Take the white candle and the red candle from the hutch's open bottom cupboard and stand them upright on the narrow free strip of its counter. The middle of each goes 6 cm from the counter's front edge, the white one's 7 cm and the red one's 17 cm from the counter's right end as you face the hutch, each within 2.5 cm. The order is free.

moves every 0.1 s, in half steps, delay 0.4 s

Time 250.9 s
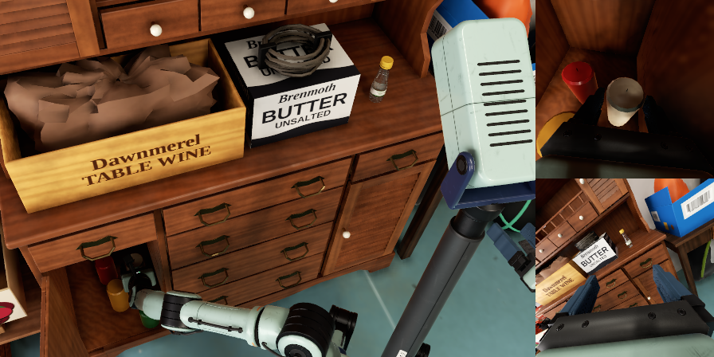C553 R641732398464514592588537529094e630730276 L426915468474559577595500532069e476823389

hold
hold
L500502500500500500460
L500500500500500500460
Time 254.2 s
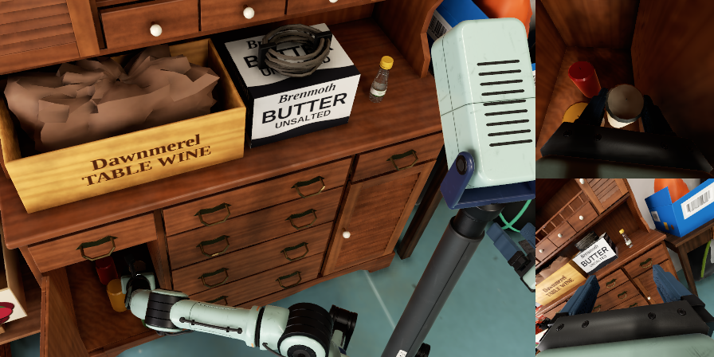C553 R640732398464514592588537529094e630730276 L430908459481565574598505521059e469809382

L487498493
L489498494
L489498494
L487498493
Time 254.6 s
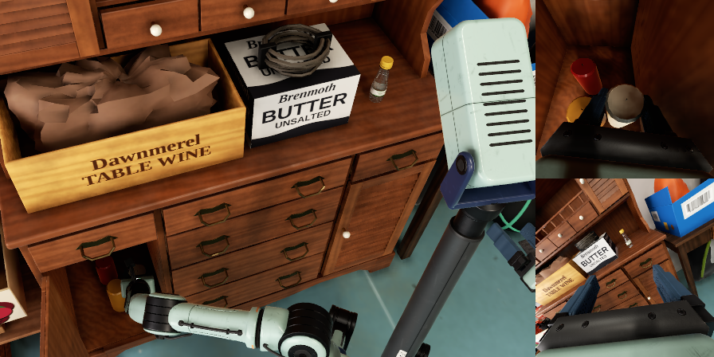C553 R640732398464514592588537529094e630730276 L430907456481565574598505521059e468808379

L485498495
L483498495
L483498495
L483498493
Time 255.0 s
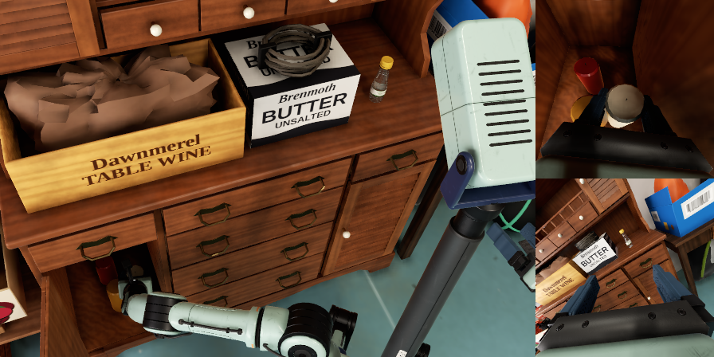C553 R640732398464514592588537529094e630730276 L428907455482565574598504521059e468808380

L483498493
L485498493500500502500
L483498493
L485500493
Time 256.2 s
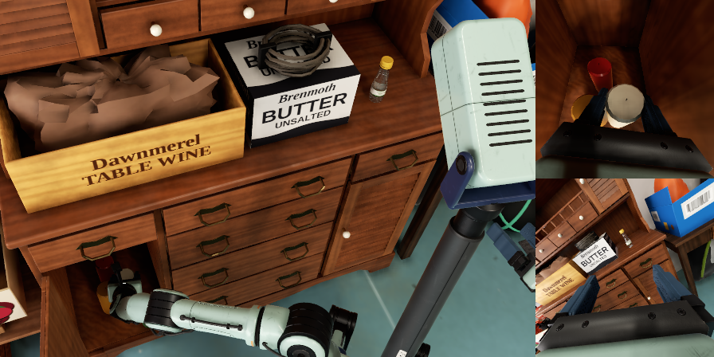C553 R640732398464514592588537529094e630730276 L421907452481565574598505521059e469810382

L502498502
L506498509
L513500519502500502500
L517500530504502501500
L519500538506502499500
L514498545506502499500
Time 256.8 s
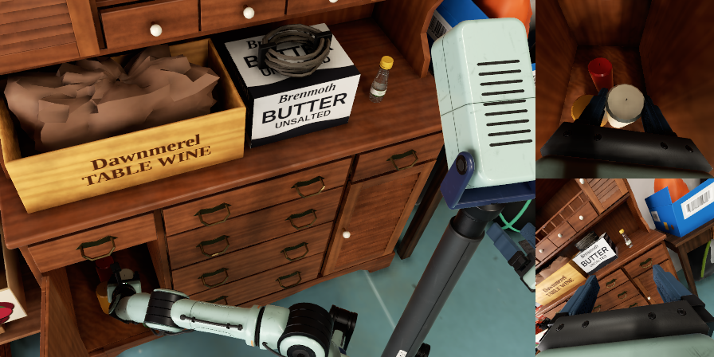C553 R640732398464514592588537529094e630730276 L421907452481565574598505521059e469810382

L510496555508502502500
L504494562509502506500
L498492565511502508500
L491490566512502512500
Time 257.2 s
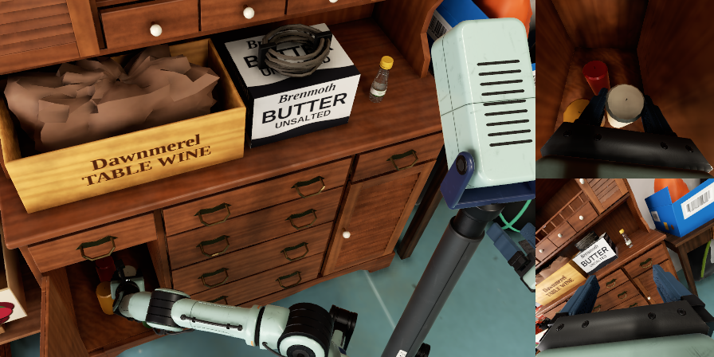C553 R640732398464514592588537529094e630730276 L423908456481564575598505520059e470811383

L484488562511502514500
L481486555511500516500
L479486547511498516500
L480488539509498516500
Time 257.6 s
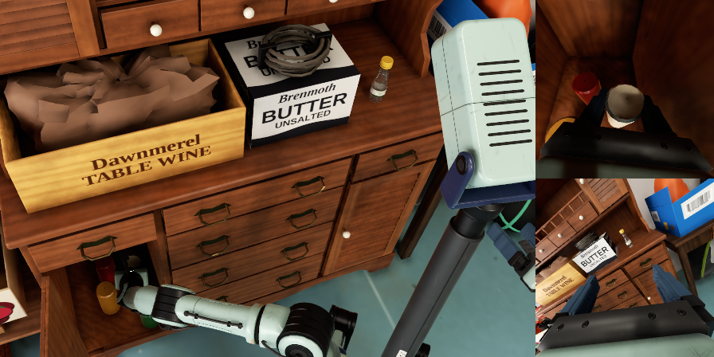C553 R640732398464514592588537529094e630730276 L424907466481560578598506519059e472815388

L481490533509498516500
L484492528506498513500
L488492520506498513500
L491492515504498511500
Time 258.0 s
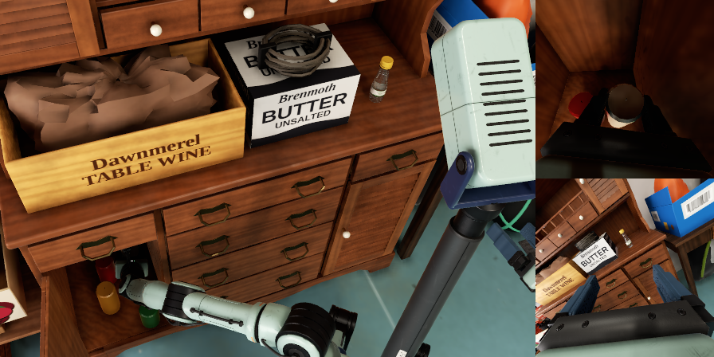C553 R640732398464514592588537529094e630730276 L421906475476553581597513519059e477822393

L492494511504498509500
L494496509503498507500
L494496509503498507500
hold
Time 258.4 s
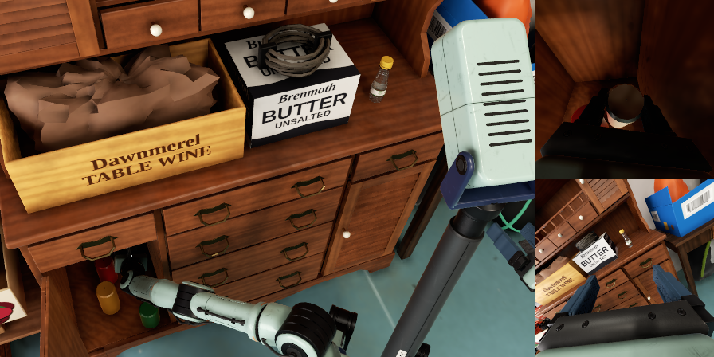C553 R640732398464514592588537529094e630730276 L419904480471547583595521521059e483830397

L495496503501498504500
L497496504
hold
L498498500
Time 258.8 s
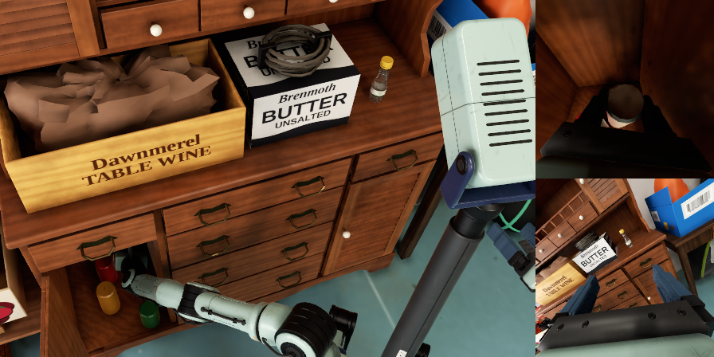C553 R640732398464514592588537529094e630730276 L418904482468545583594525523059e486833399

L498500491500502502500
L497502485
L496502481498504500500
L498502479498504498500
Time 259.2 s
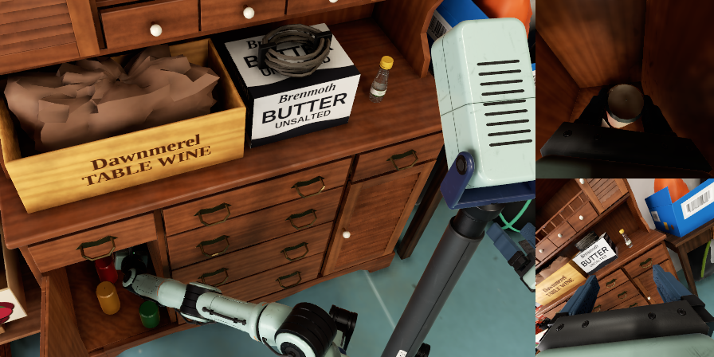C553 R640732398464514592588537529094e630730276 L417903482467545583594526523059e486833399

L496502481498504498500
L493502482
hold
hold
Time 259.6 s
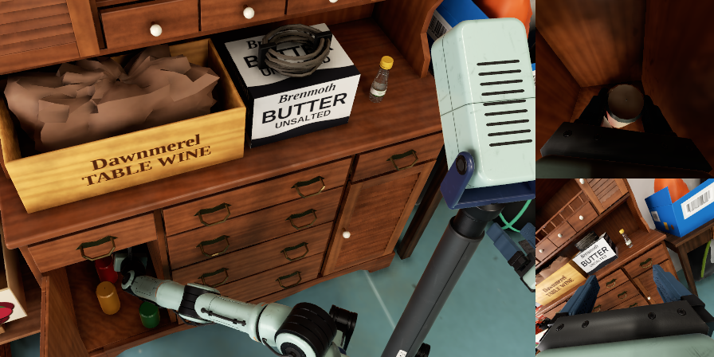C553 R640732398464514592588537529094e630730276 L417904481468545583594526522059e485832398

L498498498
hold
hold
hold
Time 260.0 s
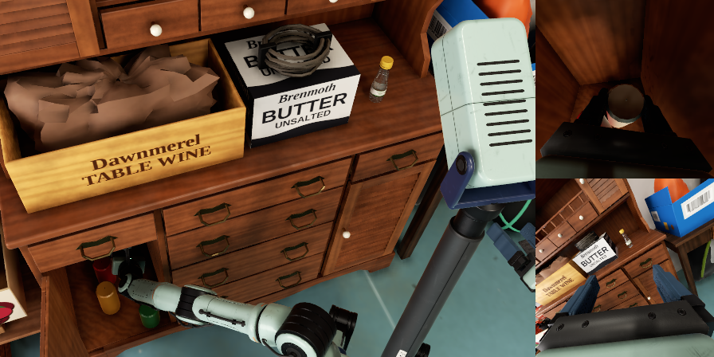C553 R640732398464514592588537529094e630730276 L417904478470546584595525520059e484831396

hold
hold
hold
hold
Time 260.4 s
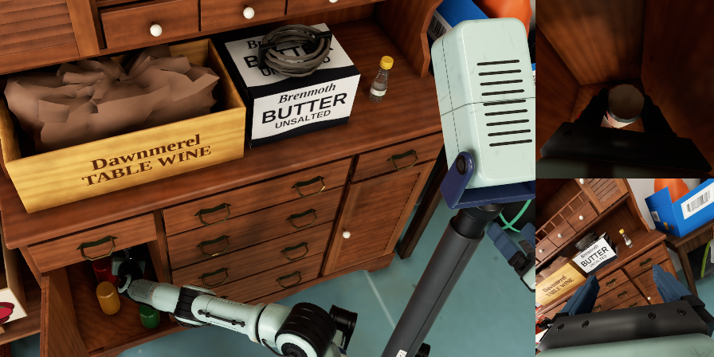C553 R640732398464514592588537529094e630730276 L417904478470546584595525520059e483831396

hold
L497500495498502502500
L498500491498502500500
L498502487498502500500
L499502484498502500500
L499502484498502500500
L499500484498502500500
hold
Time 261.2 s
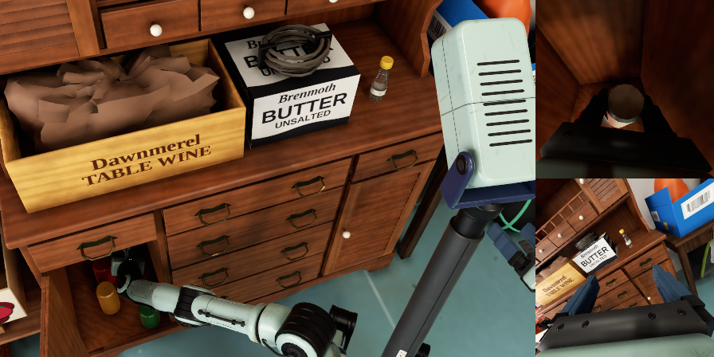C553 R640732398464514592588537529094e630730276 L417904477471547584595525519059e483831396

L499498494498500498500
L501498496
L503496494499498496500
L505496493497496493500
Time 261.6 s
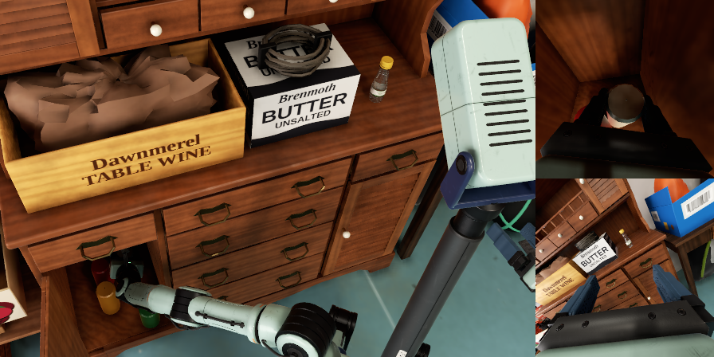C553 R640732398464514592588537529094e630730276 L417905474472548584595524518059e481829394

L508494491498496491500
L512492492496496487500
L512490490497496485500
L512488492497494485500
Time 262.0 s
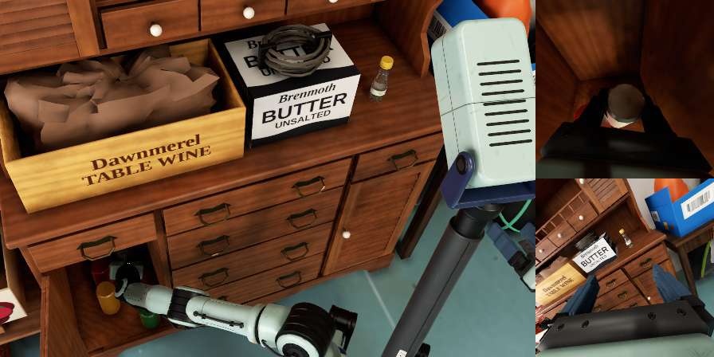C553 R640732398464514592588537529094e630730276 L417905473473549583596522518059e479827393

L512490490495494485500
L512490492497492485500
L512492492495494485500
L508492491496494487500
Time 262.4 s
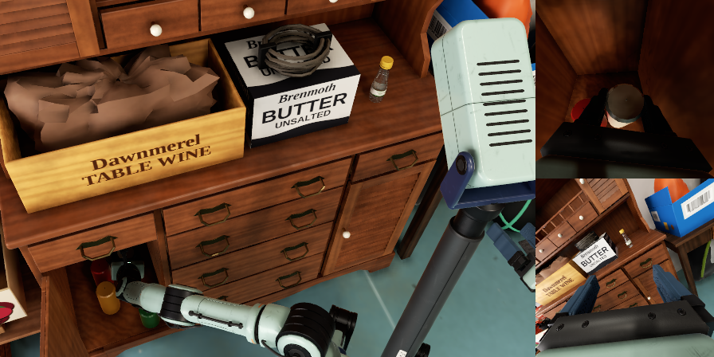C553 R640732398464514592588537529094e630730276 L419904472475553581597515521059e475819391

L507492493496494489500
L505494493498494491500
L505494495498496491500
L503494496
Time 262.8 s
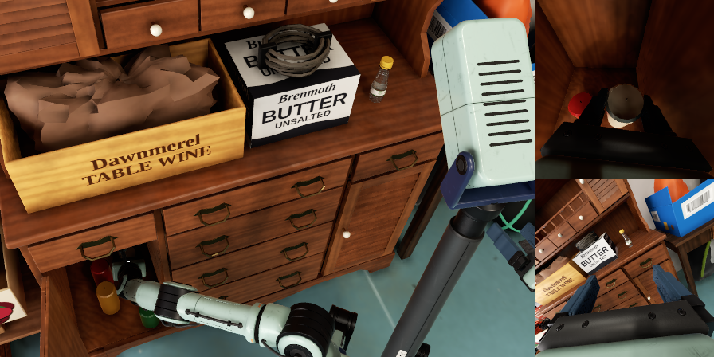C553 R640732398464514592588537529094e630730276 L421903471476557579597508524059e473815390

L503496496499498496500
hold
hold
hold
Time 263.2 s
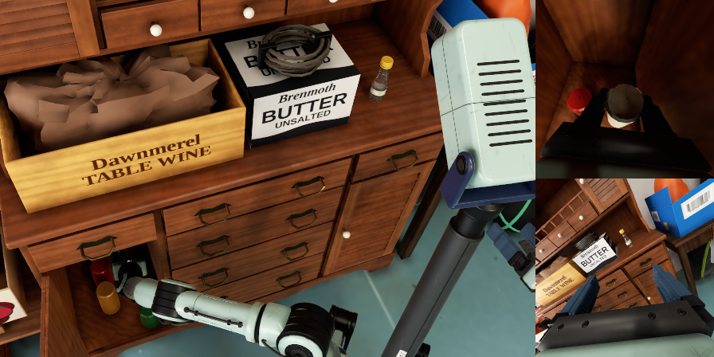C553 R640732398464514592588537529094e630730276 L421902469477560577596503527059e472812389

hold
L496490497502498498500
L493480495504496499500
L488468488507492497500
L487460485509490498500
L482450478511486496500
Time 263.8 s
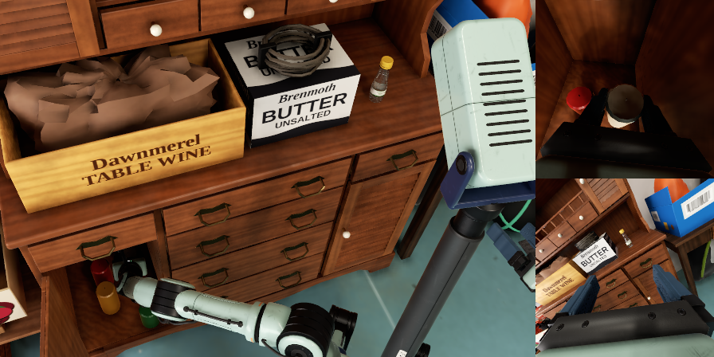C553 R640732398464514592588537529094e630730276 L422902469477560576596502527059e471811389

L478442475515484497500
L469432470517480497500
L464426464519478498500e482462435
Re502498498 L455424461518476500500e485464440
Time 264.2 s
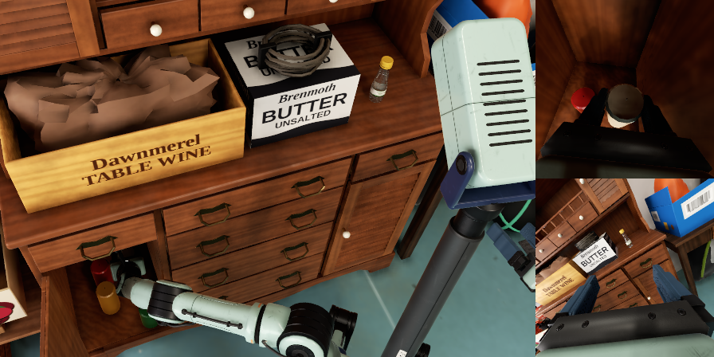C553 R640732398464514592588537529094e630730276 L420898468475559577595500531059e470808386

L448430455516474501500
L442444454514474503500
L438458453511474504500
L432474454509474506500
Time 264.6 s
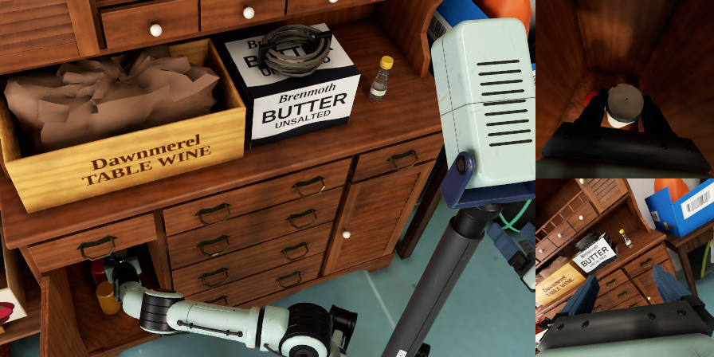C553 R640732398464514592588537529094e630730276 L416888463468552579591495540059e466802377

L430488452509474508500
L430504454507474505500
L435520459507474505500
L441538470507474503500
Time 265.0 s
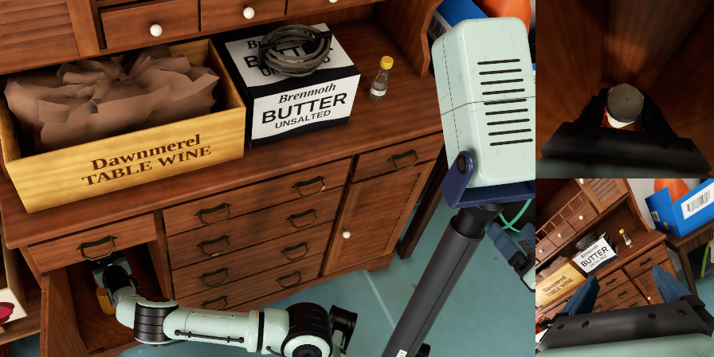C553 R640733398464514592588537529094e630730276 L407878456456546577585492553059e465797370

L449552480507472503500
L461560490508474502500
L474560499508474500500
L483554503509476498500
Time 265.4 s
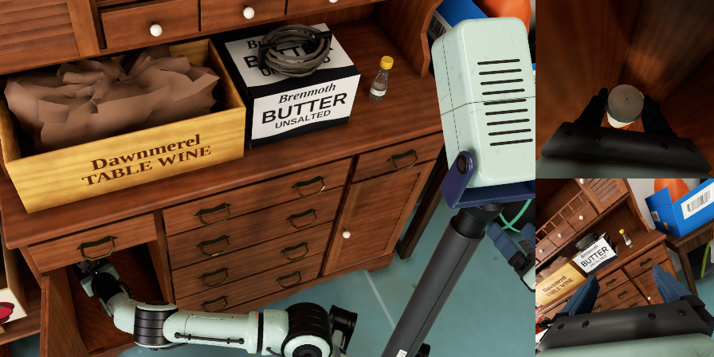C553 R640732398464514592588537529094e630730276 L396878448444541572576492564059e465800369

L489546506509478496500
L491536504509480494500
L493530505509482494500
L493526505507482493500
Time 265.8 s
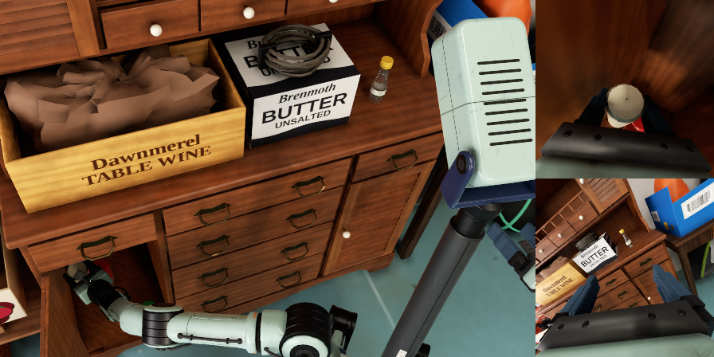C553 R640732398464514592588537529094e630730276 L388887446433537564566490575059e468812374

L495524505507484493500
L493520503507484493500
L496520501510484492500
L496518501510484492500
